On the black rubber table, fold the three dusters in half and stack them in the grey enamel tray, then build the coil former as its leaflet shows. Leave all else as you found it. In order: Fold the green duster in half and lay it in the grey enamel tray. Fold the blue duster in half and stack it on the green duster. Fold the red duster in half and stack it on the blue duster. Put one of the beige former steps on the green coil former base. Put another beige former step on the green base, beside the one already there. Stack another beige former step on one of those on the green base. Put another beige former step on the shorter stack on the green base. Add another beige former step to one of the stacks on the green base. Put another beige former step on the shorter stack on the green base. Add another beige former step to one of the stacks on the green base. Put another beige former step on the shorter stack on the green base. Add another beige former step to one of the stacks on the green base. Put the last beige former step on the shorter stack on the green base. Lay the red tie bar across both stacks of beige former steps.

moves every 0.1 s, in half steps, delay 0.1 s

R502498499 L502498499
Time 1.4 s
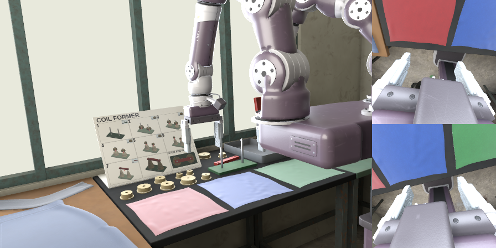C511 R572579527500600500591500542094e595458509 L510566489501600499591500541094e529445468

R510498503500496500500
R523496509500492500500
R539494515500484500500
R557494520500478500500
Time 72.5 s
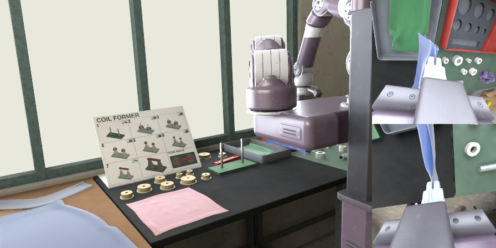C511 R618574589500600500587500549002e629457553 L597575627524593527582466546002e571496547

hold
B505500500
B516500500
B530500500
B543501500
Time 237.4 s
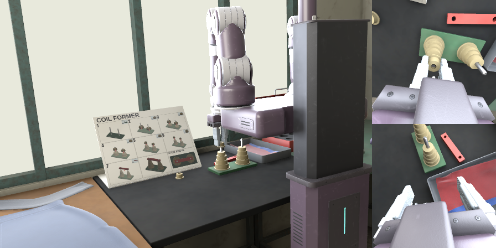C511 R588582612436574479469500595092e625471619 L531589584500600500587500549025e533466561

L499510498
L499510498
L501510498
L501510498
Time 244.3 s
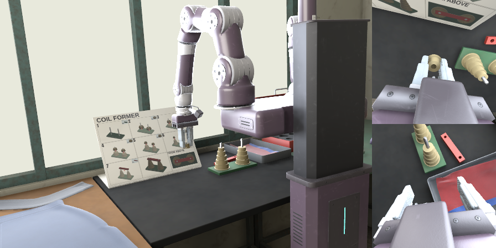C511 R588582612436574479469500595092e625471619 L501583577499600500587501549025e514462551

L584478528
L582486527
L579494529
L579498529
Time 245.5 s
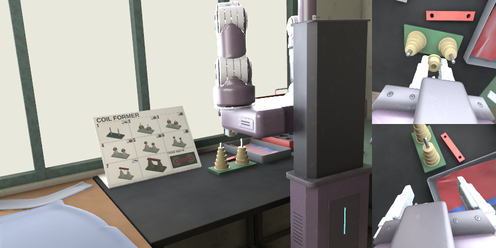C511 R588583612436574479469500595092e625471619 L547581594499600500587501549025e543463560

L551514519
L536514512
L519508505
hold
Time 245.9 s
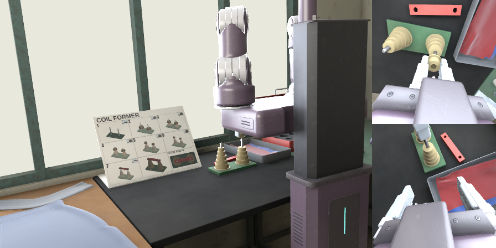C511 R588583612436574479469500595092e625471619 L555584598500600500587500549025e548466563

hold
L499498498
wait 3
L499500498
L497502497
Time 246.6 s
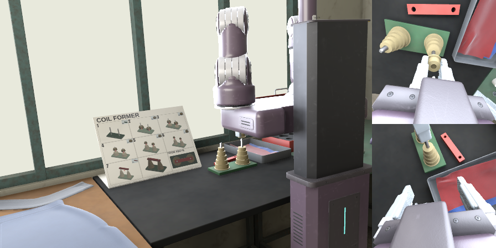C511 R588583612436574479469500595092e625471619 L555584598500600500587500549025e548466563

L497504497
L499504498
L501504498
L501504498
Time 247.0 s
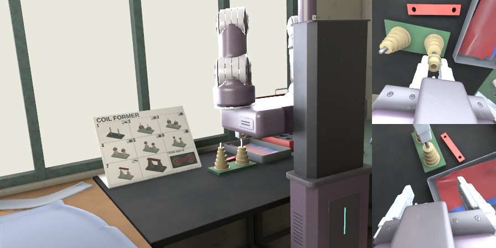C511 R588583612436574479469500595092e625471619 L555585598500600500587500549025e548467563

L499506498
L499506498
L499508498
L499510498
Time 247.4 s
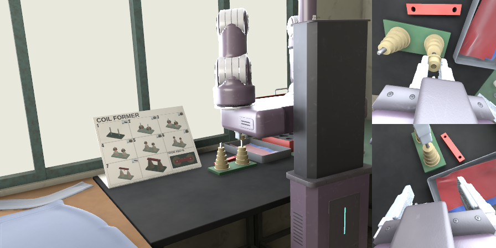C511 R588583612436574479469500595092e625471619 L555586598500600500587500549025e548468564

L499510498
L501510498
L501510498
L499510498
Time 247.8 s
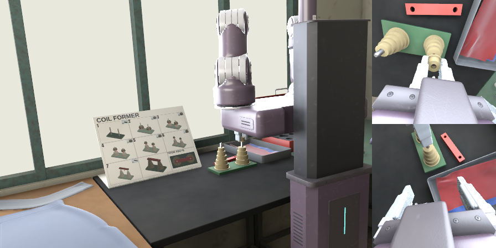C511 R588582612436574479469500595092e625471619 L555589598500600500587500549025e548470565

L499510498
L499510498
L499510498
L499510498
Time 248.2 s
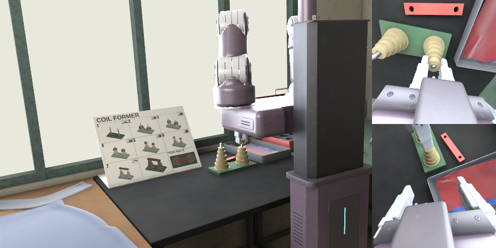C511 R588583612436574479469500595092e625471619 L555591598500600500587500549025e549472567

L501510498
L501510498
L499510498
L499508498
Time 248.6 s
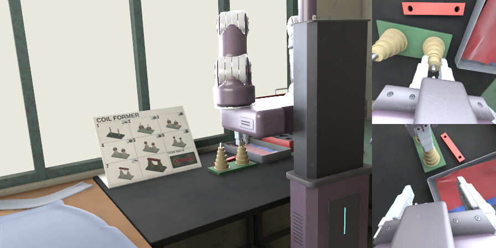C511 R588583612436574479469500595092e625471619 L555594598500600500587500549025e549474568

hold
hold
L499498498
hold
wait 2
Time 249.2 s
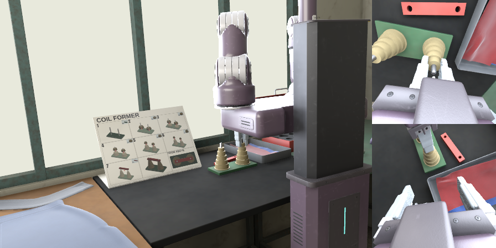C511 R588583612436574479469500595092e625471619 L555595598500600500587500549025e549474568

hold
hold
L499498498500500500510
L497498497500500500515
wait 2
L501496498
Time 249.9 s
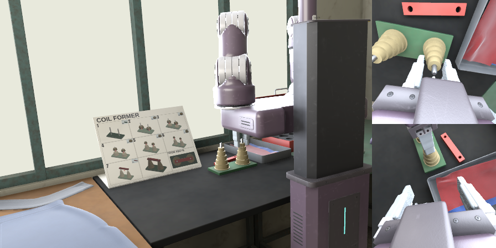C511 R588583612436574479469500595092e625471619 L555594598500600500587500549040e549474568

L501494498
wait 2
L499498498
hold
L499496498
L501486498
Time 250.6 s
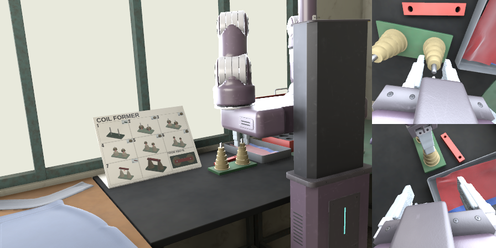C511 R588583612436574479469500595092e625471619 L555594598500600500587500549040e549473568

L501472498
L501458496
L499452498502496501500
L498462499500484500500
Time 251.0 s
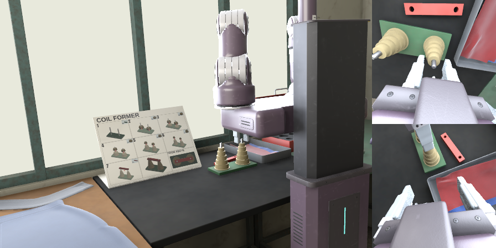C511 R588583612436574479469500595092e625471619 L555587598500600500587500549040e548468564

L496478501500472500500
L493490504500466500500
L491492508500464500500
L490492512500464500500
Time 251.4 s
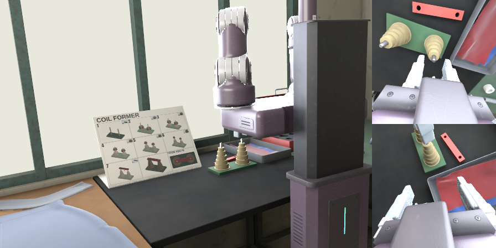C511 R588583612436574479469500595092e625471619 L554583599500600501576500565040e547466563

L488492513500464500500
L485494515500464500500
L485494515500464500500
L485496515500464500500
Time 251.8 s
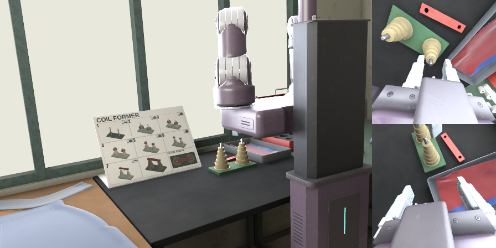C511 R588582612436574479469500595092e625471619 L552582602500600500556500583040e546466564

L485498515500464500500
L486498513500464500500
L488498511500464500500
L488498511502464501500
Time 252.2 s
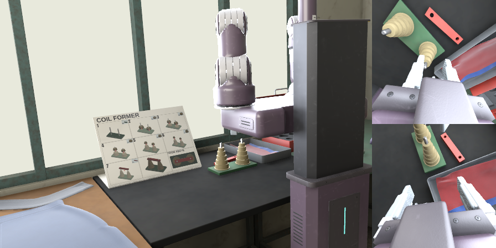C511 R588583612436574479469500595092e625471619 L549582605500600500533501595040e544467566

L488500513502464501500
L486502513500466500500
L485504515501466498500
L485504515501464498500
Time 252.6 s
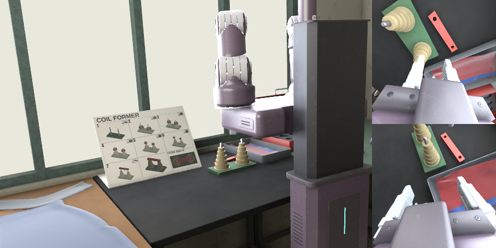C511 R588582612436574479469500595092e625471619 L546583609500600500504500600040e543469568

L486504513500464500500
L486506513502464501500
L486508513502464501500
L488508513500464500500
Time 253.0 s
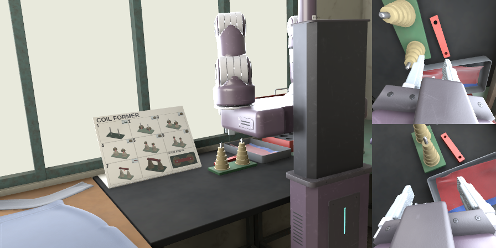C511 R588583612436574479469500595092e625471619 L544584612500600500481500598040e541471570

L488508511500464500500
L490510507500464500500
L492512506502466501500
L493516504502468501500
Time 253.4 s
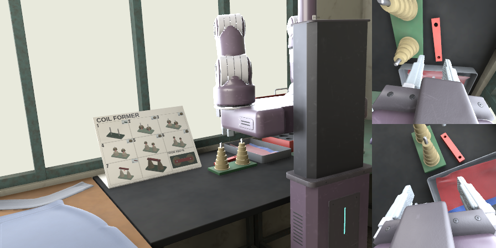C511 R588583612436574479469500595092e625471619 L541587615500600499453500589040e540474572

L495524503500472500500
L496546501500478500500
L496566501502484501500
L496578501502490501500
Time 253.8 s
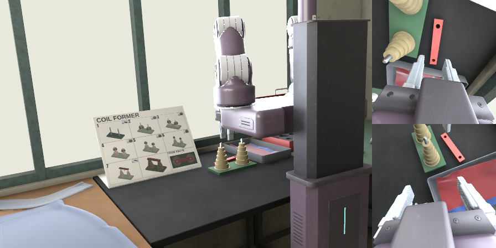C511 R588582612436574479469500595092e625471619 L540596615499600499439500579040e540481576

L498580499500494500500
L499572498
L501564496502500499500
L501548498
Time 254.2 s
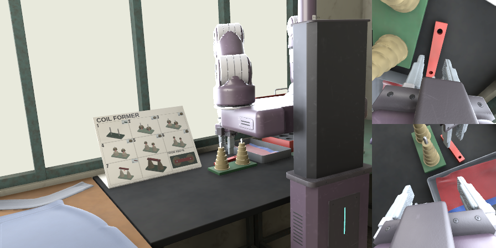C511 R588583612436574479469500595092e625470619 L540611616500600499437501577040e540494581

L499534498
L499516498502500501500
hold
hold
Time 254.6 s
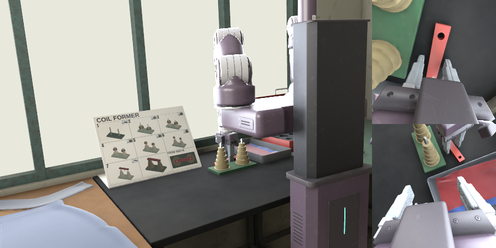C511 R588583612436574479469500595092e625470619 L540616615500600499436500577040e540498581

hold
L499500498500500500492
L498502499500500500460
L498502499
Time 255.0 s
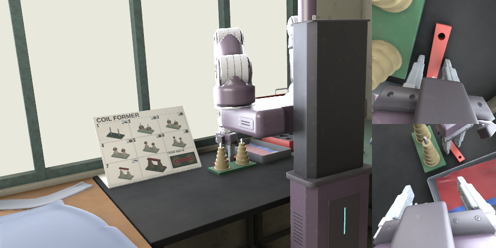C511 R588583612436574479469500595092e625471619 L540616616499600500436500577023e540498582

hold
hold
hold
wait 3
L501490498
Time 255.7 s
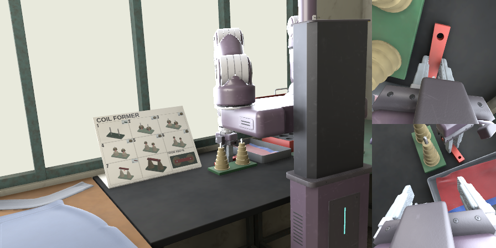C511 R588583612436574479469500595092e625471619 L540616615499600499437500577023e540498582

L501478498
L501458498502500499500
L499444498
L499432498501502498500
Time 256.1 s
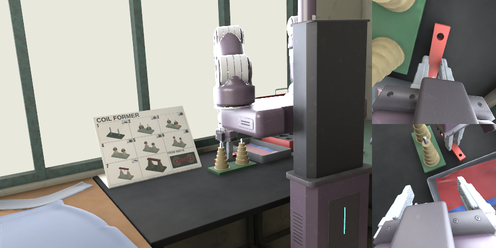C511 R588583612436574479469500595092e625471619 L540609616500600501437499577023e539491580

L499428498498504499500
L499426496498504499500
L499428496500504500500
L500434492500506500500
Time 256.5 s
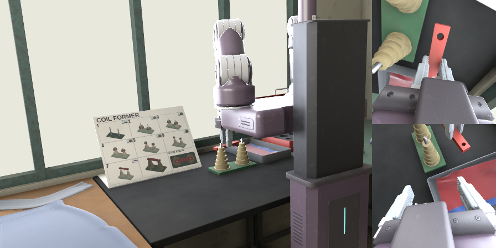C511 R588583612436574479469500595092e625471619 L540593615500600501439499579023e539479575

L501442482500508500500
Re499500502 L502450463498508499500e502458463
L506456443498510499500
L507470433500512500500
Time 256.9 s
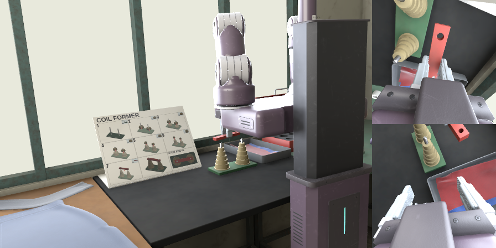C511 R588583612436574479469501595092e625471619 L541584609501600501444500583023e539470568

L507484431500510500500
L507496433498508501500
L507504440498506501500
L505508452498504499500
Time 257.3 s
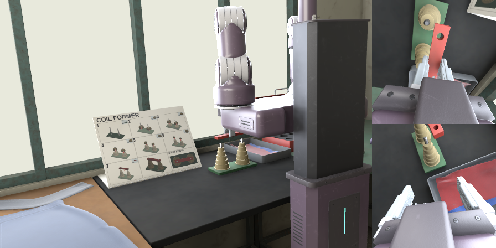C511 R588582612436574479469500595092e625471619 L543583595500600501449499586023e541464561

L504508466
L502504480500502500500
hold
hold
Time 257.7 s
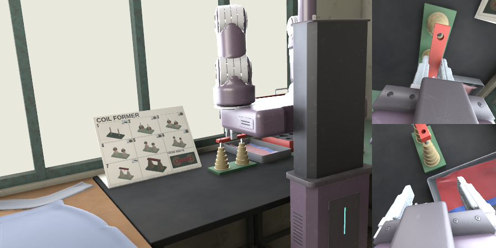C511 R588582612436574479469500595092e625471619 L543584591500600500451500587023e541464560

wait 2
L499500498
L499500496
L499502496
hold
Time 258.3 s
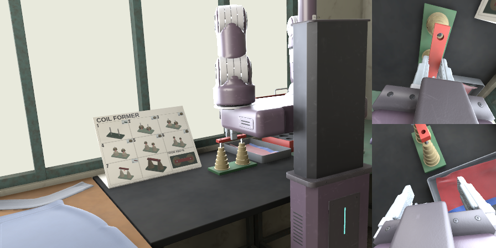C511 R588583612436574479469500595092e625471619 L543584591500600500450500587023e541464560

L499502498
L501502498
L501504498
L499504498
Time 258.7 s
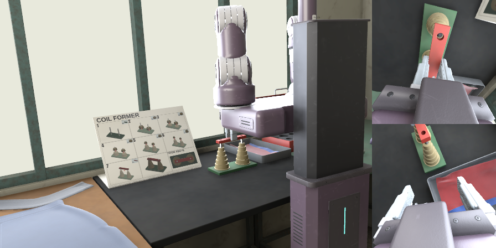C511 R588583612436574479469500595092e625471619 L543585591500600500450500587023e541465560

L499506498
L499506498
L499506498
L499506498
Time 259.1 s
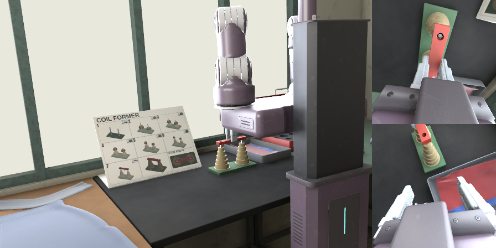C511 R588583612436574479469500595092e625471619 L543587591500600500450500587023e541466561

L501506498
L501506498
L499506498
L499506498
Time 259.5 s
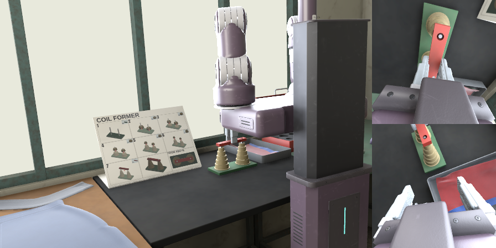C511 R588583612436574479469500595092e625471619 L543589591500600500450500587023e541467562

L499504498
L501502498
L501502498
L499502498
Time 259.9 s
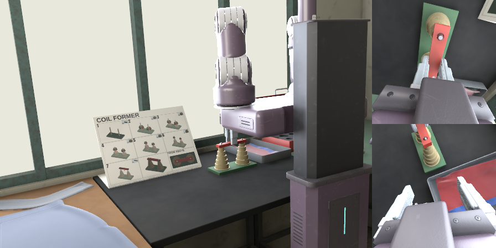C511 R588583612436574479469500595092e625471619 L543590591500600500450500587023e541468563

L499500498
hold
hold
hold
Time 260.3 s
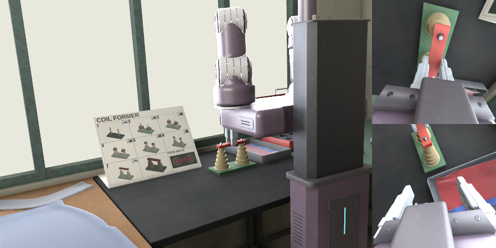C511 R588583612436574479469500595092e625471619 L543590591500600500450500587023e541469563

L499498498500500500510
L499498498500500500507
hold
hold
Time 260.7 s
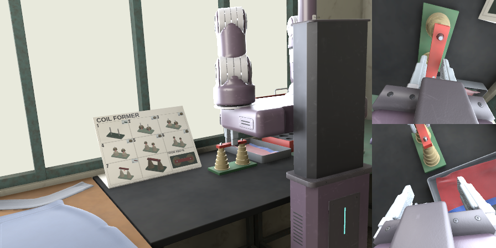C511 R588583612436574479469500595092e625471619 L543590591500600500450500587030e541468563

L501500498500500500512
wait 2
L499498498
L499496498
L499492498
